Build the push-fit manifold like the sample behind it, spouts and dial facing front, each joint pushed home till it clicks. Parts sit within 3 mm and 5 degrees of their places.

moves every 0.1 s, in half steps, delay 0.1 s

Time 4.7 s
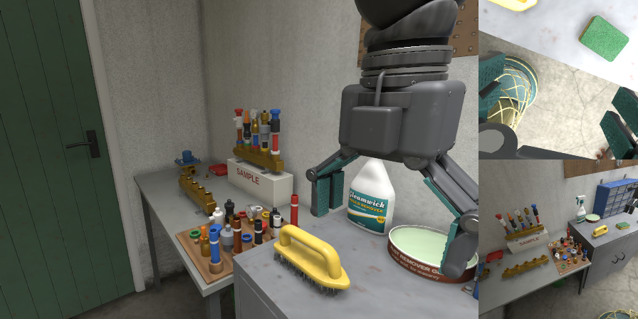C516 R535537308500600500560500420112e435413298

hold
R500496500
R500486500e500486500
R498474500e500472500
R498462500e500462500
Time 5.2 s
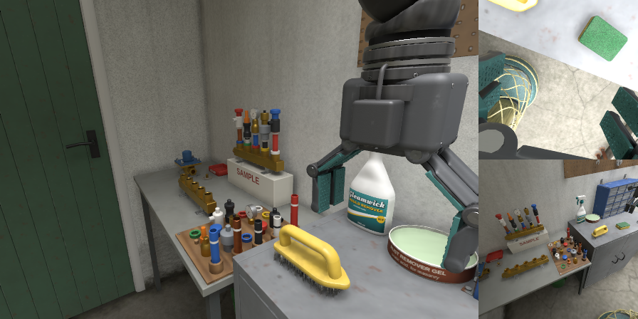C516 R535534308500600501560500420112e435412298

R498452500e496458499
R500448500e496456499
R500452500e498456498
R500458500e500458500
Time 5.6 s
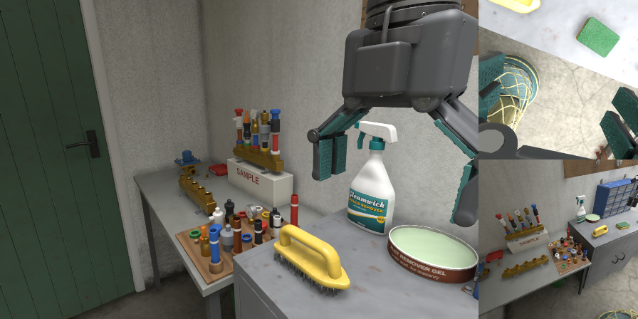C516 R535524308500600501560500420112e434403297

R500458502e500458500
R500458502e500458500
R498460500e500460500
R498460500e500460500
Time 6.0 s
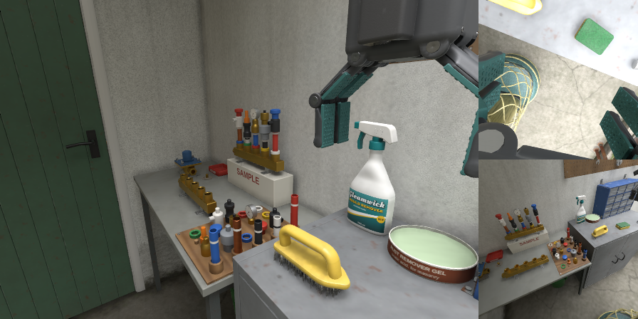C516 R535515308500600501560500420112e434394297

R500460500e502458500
R500462500e502458502
R500458500e500458500
R500458500e500458500
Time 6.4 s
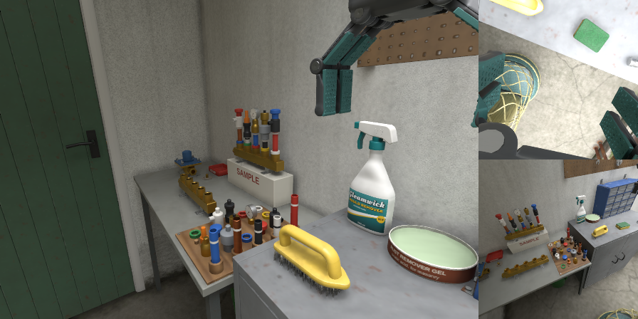C516 R535506308500600501560500420112e435385297

R498464500e502460502
R498474500e506462503
R500486500
hold
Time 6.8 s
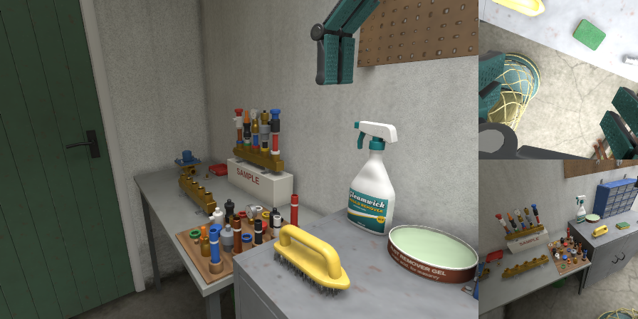C516 R535499308500600501560500420112e435376298

hold
hold
hold
hold
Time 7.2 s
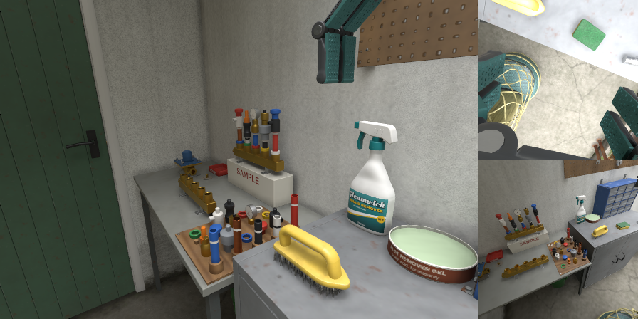C516 R535499308500600501560500420112e435376298

B500500504
B500500514
B500500527
R499500506 B500500540
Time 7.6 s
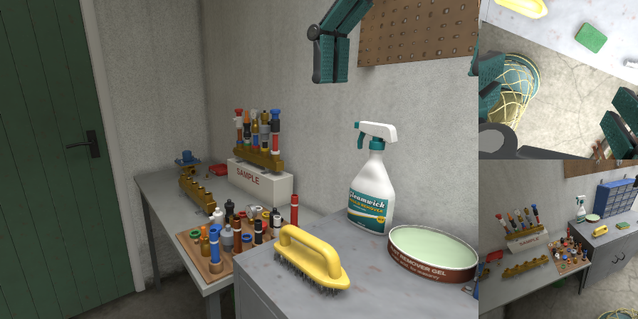C516 R535499310500600501561501421112e435375299

B500500551
R499498504 B500500560
B500500567
B500500572
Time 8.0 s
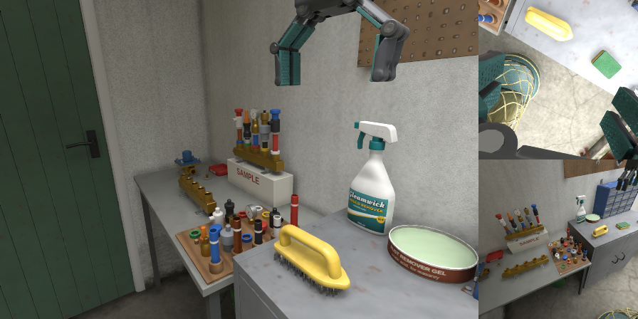C516 R529499335500600501572501431112e432376308

R498500502 B500500575
B500500576
B500500575
R498498498 B500500571
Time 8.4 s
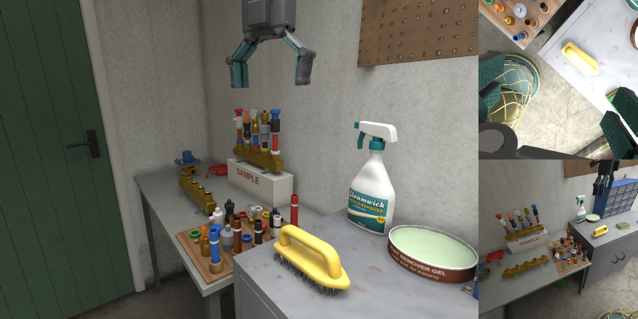C516 R511499373500600500587500451112e425376322

B500500565
B500500556
B500500547
R502500498 B500500536
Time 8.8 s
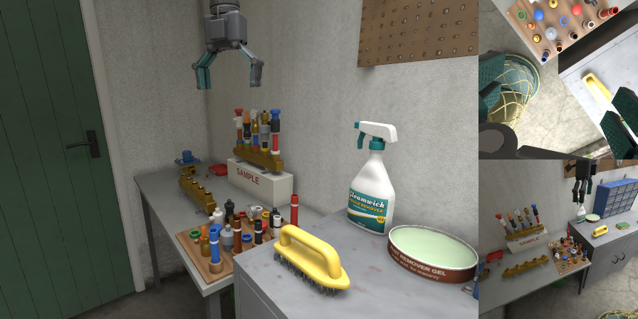C516 R492499398500600500595500468112e416376332

B500500523
R502500498 B500500510
R503498496
hold
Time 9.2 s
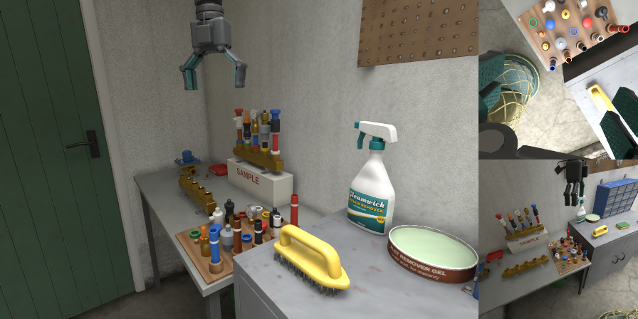C516 R485499405500600500597500474112e413376336

hold
hold
hold
R500518514512504496500
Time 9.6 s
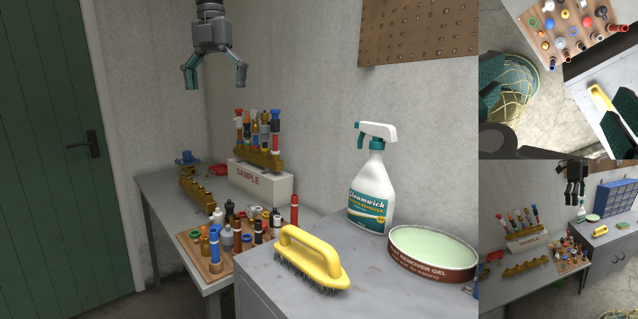C516 R486499405500600500596500474112e413375335

R502536530525508493500e512498496
R503544538537510487500e513494490
R504546542546514484500e535486473
R503544540550516481500
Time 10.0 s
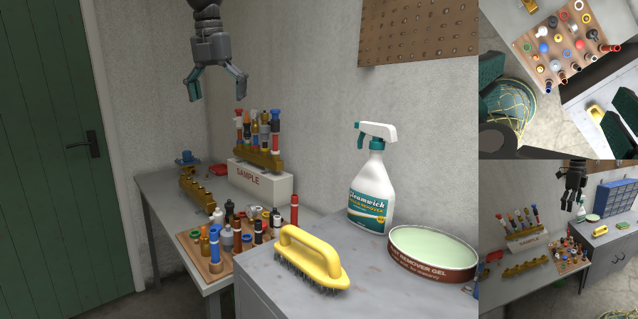C516 R486505410505599516595500469112e415375335

R505538534542514482500
R506532527536510483500
R504530528532510484500
R501530526532510486500e661512470
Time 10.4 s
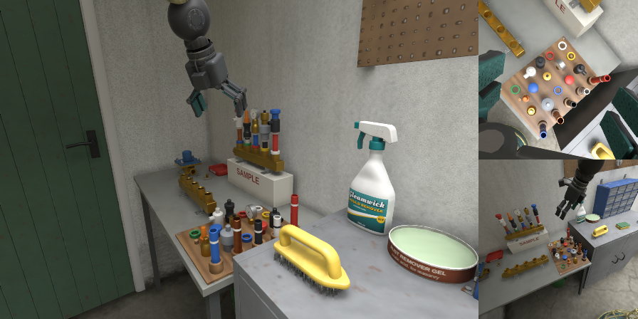C516 R487515418521586546591499459112e433372327

R502534528530510486500e652526492
R502534532528508486500e629538517
R499526524519504489500e585532519
R498508512510502497500e539516507
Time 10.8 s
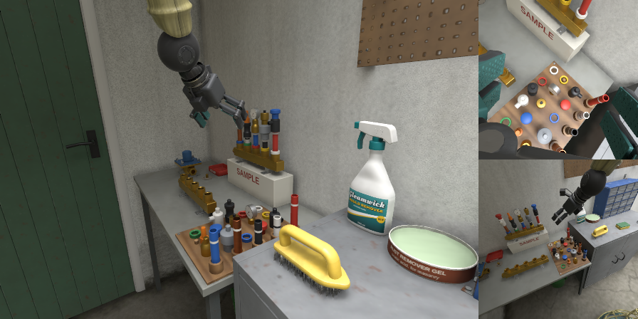C516 R488522424533572560588499453112e462377327

R496498501504500499500e512504498
Re506500499
hold
hold
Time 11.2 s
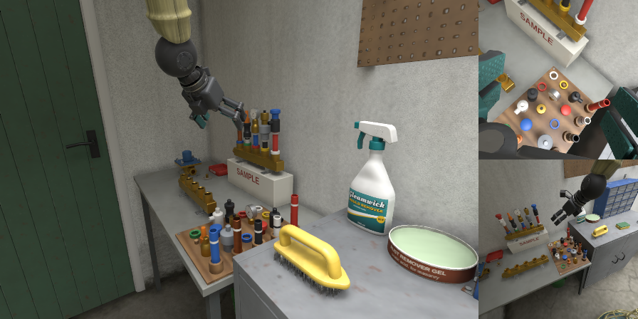C516 R488522425534570562588500452112e467378328

hold
hold
R496498501
hold
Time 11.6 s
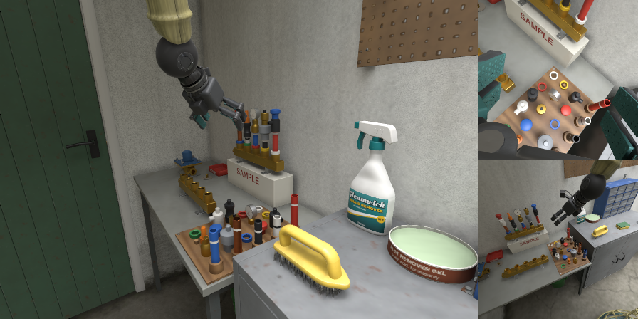C516 R488522425534571562588500452112e467378328

hold
hold
hold
R490524499496496503460
R480550499491492505460
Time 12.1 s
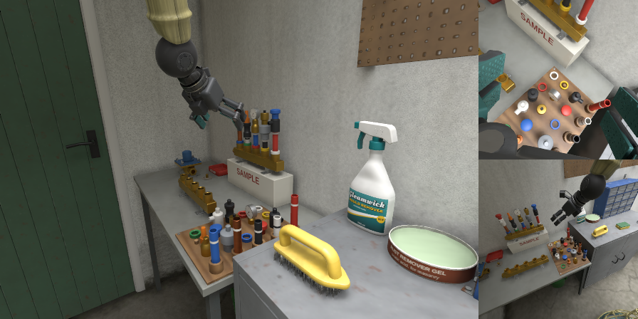C516 R487522425534571562588500452112e467378328

R472576500485486506460
R468590500479480509460
R464592499475476511476
R465586497473474512500
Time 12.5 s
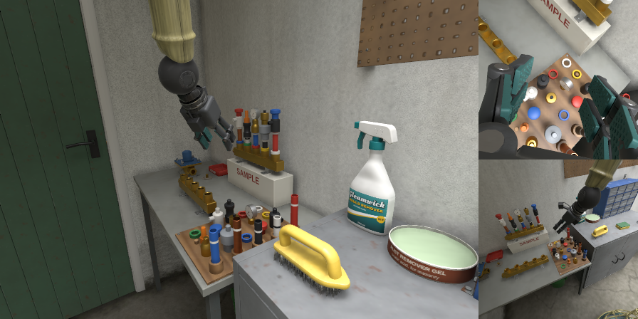C516 R482537425524578557592499461058e472385338

R469578496473474508500
R469576498473474508500
R469574498473476506500
R471574498472476504500
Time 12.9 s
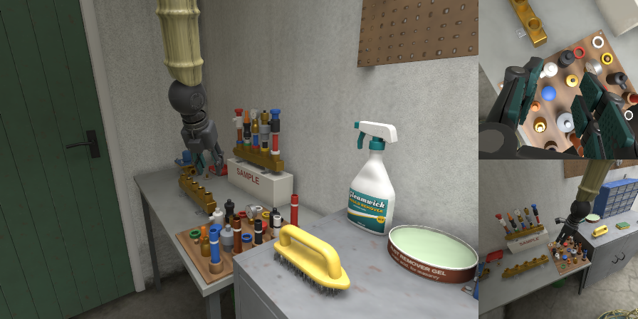C516 R476553425511589545597499478046e472393353

R471572498472476504500
R469576496472476502500
R469580496472474500500
R467584498472474500500
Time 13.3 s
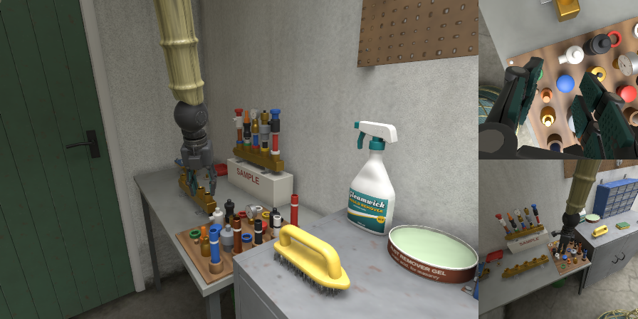C516 R469572424501597524600500498046e462403371

R466590499473476498500
R465594497475480497500e425584585
R473580498484486498500
R482560498492492499500
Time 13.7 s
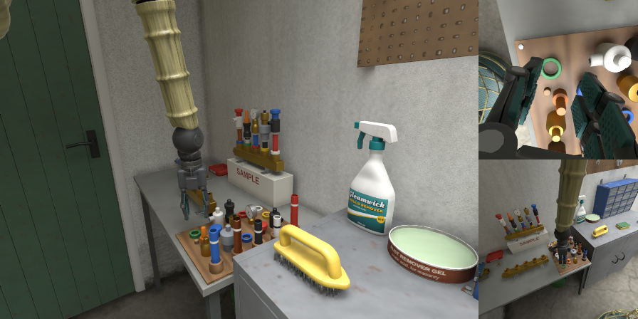C516 R462589423499600506599500514046e448419389

R494532499
hold
R500500500500500500500
hold
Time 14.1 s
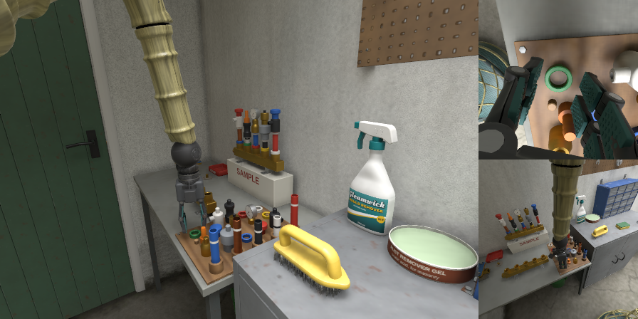C516 R460600423500600500598500520046e445426395

hold
hold
hold
R500498498
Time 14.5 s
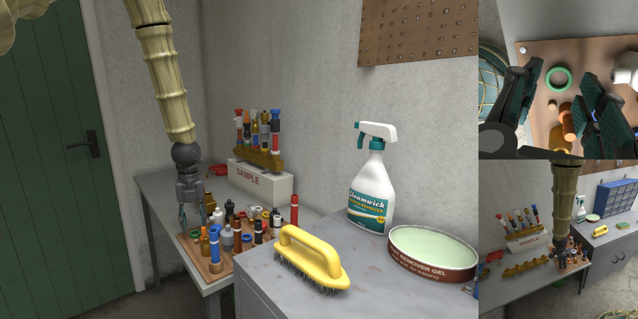C516 R459600423500600500598500520046e445426395

hold
hold
hold
R500512500
R502526500
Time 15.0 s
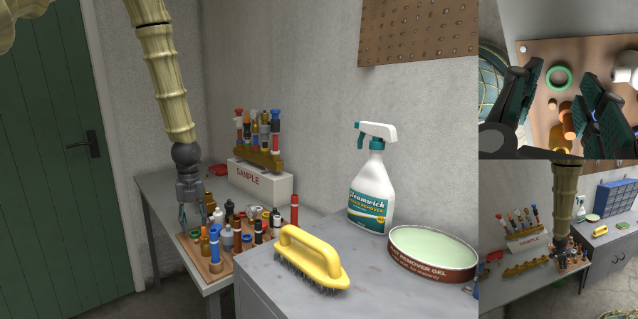C516 R459600423500600500598500520046e445426395

R502532500
R500526500
R498514500
R498504500
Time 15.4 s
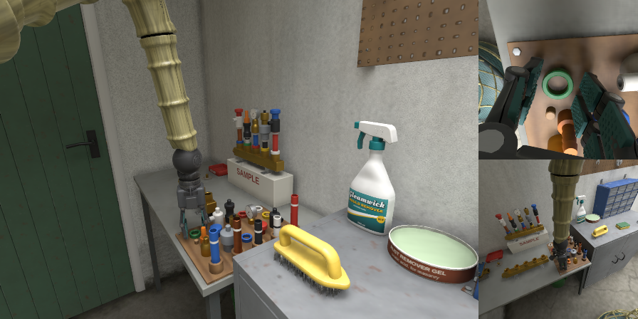C516 R460606423500600500598500520046e447431398

hold
R500500500500500500482
hold
hold
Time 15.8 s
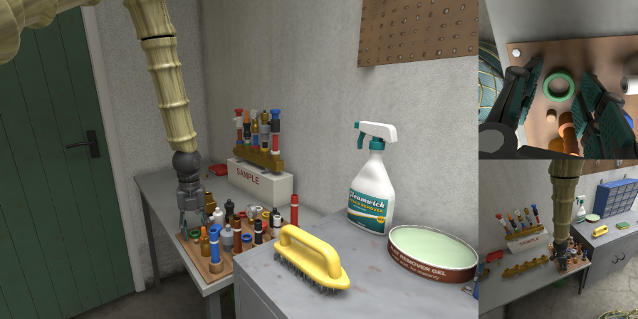C516 R460606423500600500598500520046e447432398

hold
hold
hold
R500476500500500500490
R497452508500502500500
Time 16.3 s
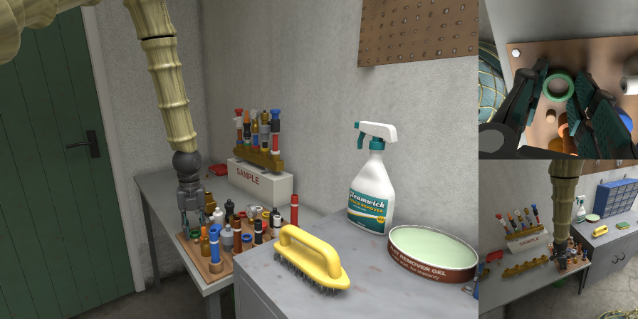C516 R460606423500600500598500520033e447432398

R491436538500510500500
R483434567500520498500
R478440594500532498500
R474446604500542500500
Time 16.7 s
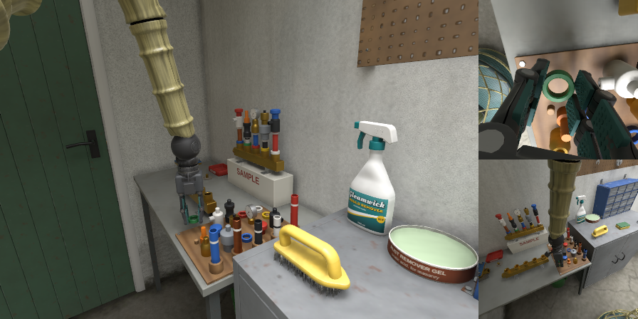C516 R458594431500600500599500512033e438424394

R474448608500548500500e418508507
R474450608500552500500e454510506
R474456610502558500500e487512508
R477460612502560500500e504516512
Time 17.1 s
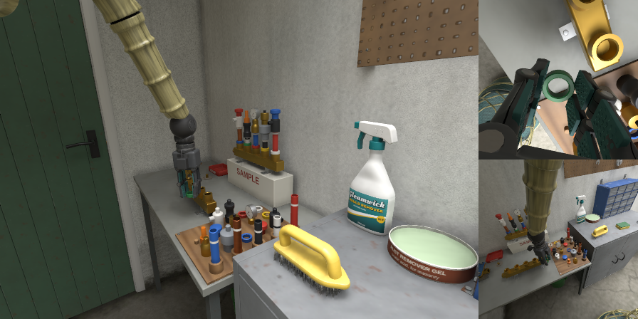C516 R453584451500600499598499482033e422425395

R475460612502560502500e514520514
R473460613502558500500e522526515
R473466613502556500500e531536520
R474478610502550500500e522548525
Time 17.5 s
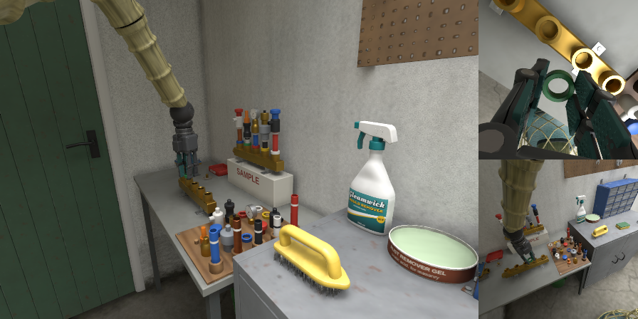C516 R446574478500600499578499437033e423430399

R479510602502540500500e519570536
R479546586502530500500e515588540
R487562556502518502500
R495556525
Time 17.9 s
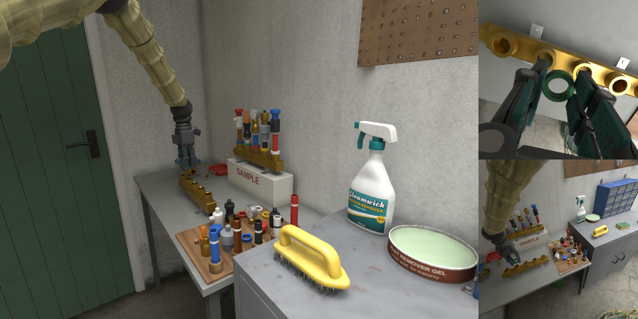C516 R441575500500600499555499416033e427445406

R499530504504502499500
R498510498
hold
hold
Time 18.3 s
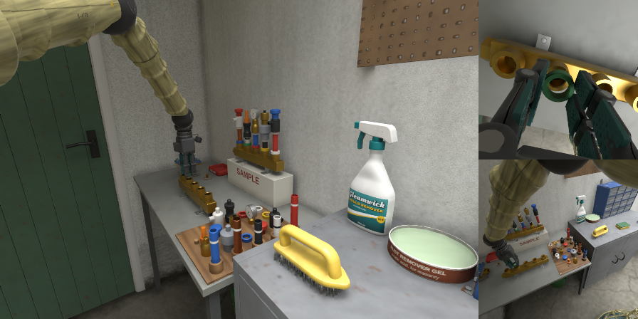C516 R440582503500600500552500415033e428452409

hold
hold
R498512498
R498524500
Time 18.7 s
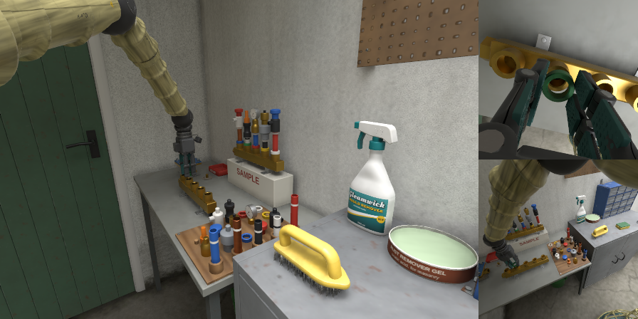C516 R440583504500600500552500415033e428452409

R498524500
R500514500
R500506500
hold
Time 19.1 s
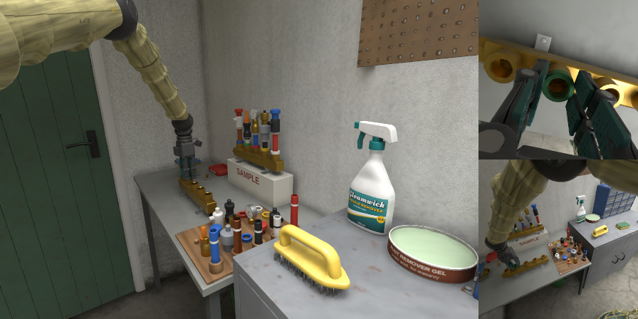C516 R440587504500600500552500415033e428455410

hold
R498500500500500500510
hold
hold
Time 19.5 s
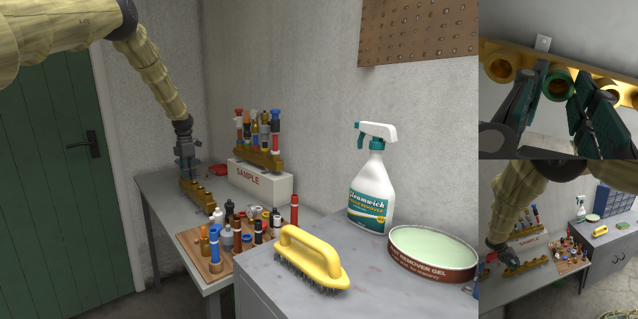C516 R440587504500600500552500415036e428455410

hold
R502488498
R504466497
R512446484
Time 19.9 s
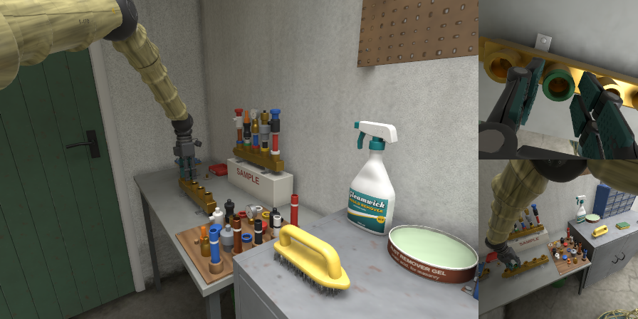C516 R440587503500600500552500415043e428454410

R529436464
R551446443
R563472429
R568494422
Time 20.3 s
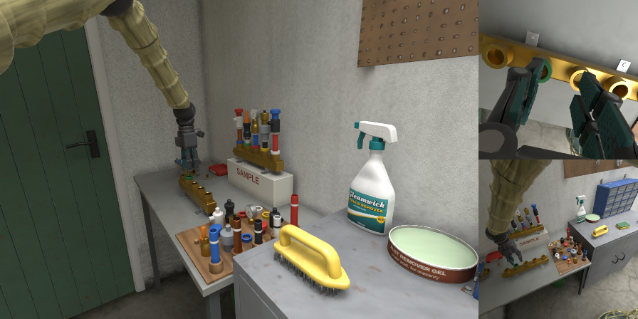C516 R446575497500600501552501415043e430441404

R570500422498500500500
R568500422498500500491
R568500420
R568500422
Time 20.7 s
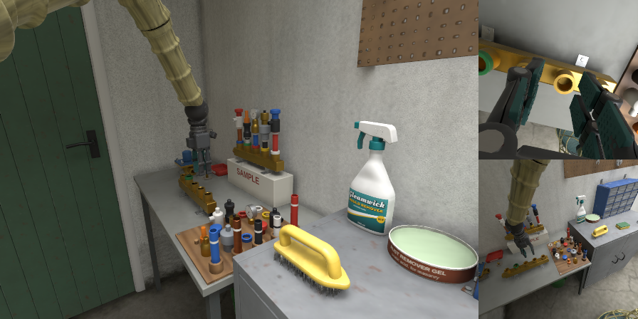C516 R459574482500600501552501415043e440430398

R568502422
R568502422
R568502420
R568502422
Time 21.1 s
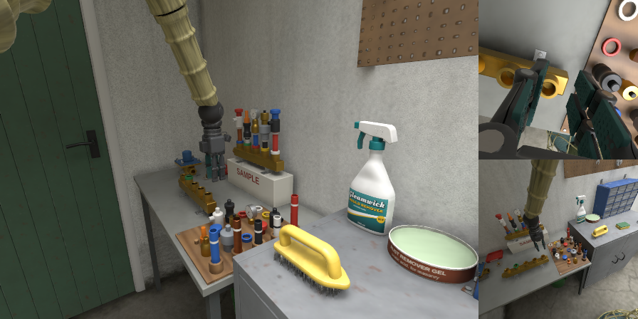C516 R476575463500600501552501415034e451423392

R568502422
R568500422
R566502423
R568502422
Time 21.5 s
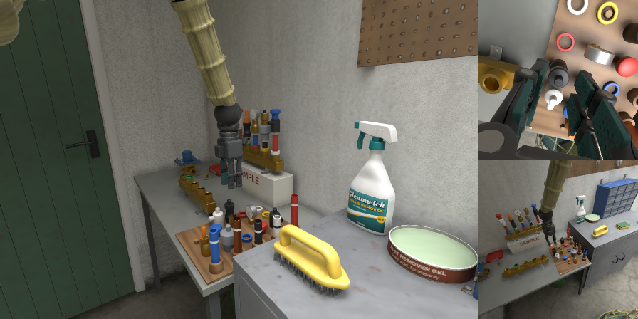C516 R492575446500600501552501415034e464418384

R568500422
R568502420
R566502423
R565506425
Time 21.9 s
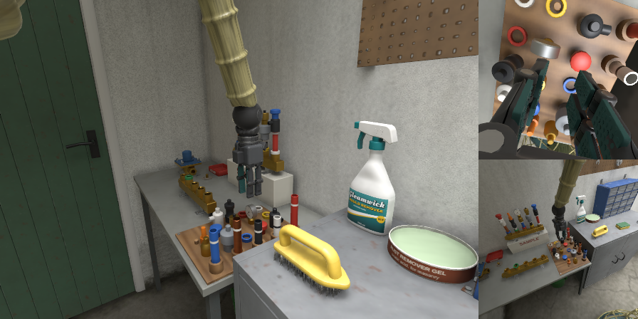C516 R505575431500600501552501415034e476415375

R563518425
R552528439
R540534454
R523526475
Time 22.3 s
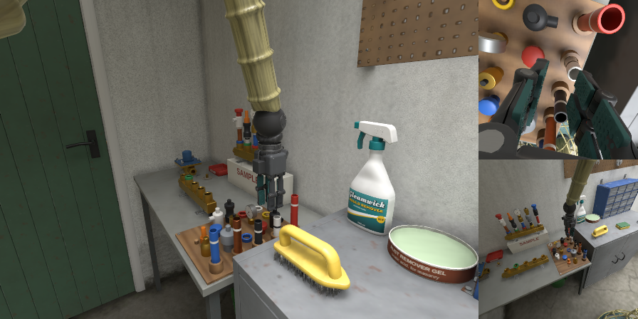C516 R520579414500600501552501415034e489415368

R507512491
hold
R498498500
hold
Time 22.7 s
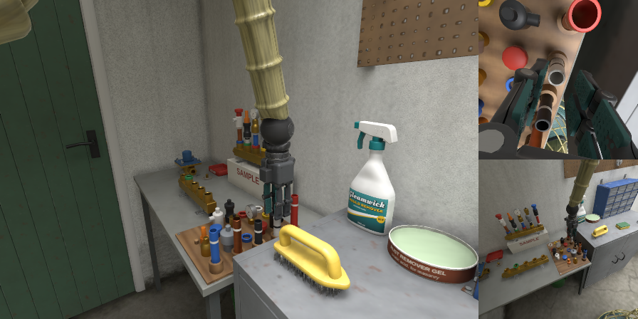C516 R523583410500600500552500415034e492417368

R500508502
R501520506
R501532506
R499542504
